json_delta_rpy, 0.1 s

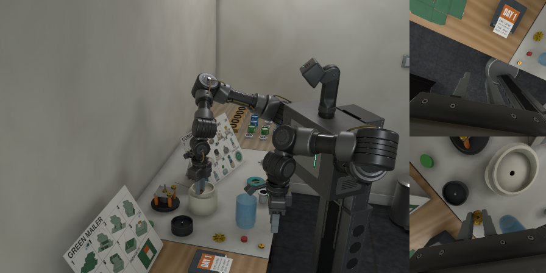R 506 -180 175, 0 0 -100, -83 -56 0, 20. L 441 311 326, 0 0 -100, -44 -90 0, 35. Base. Camera 1005 1190 1092, -32 -85 -42, -93 36 0

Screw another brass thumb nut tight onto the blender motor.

{"right": {"position": {"x": 8.0, "y": -9.7, "z": -2.3}, "grip": 0.00}}
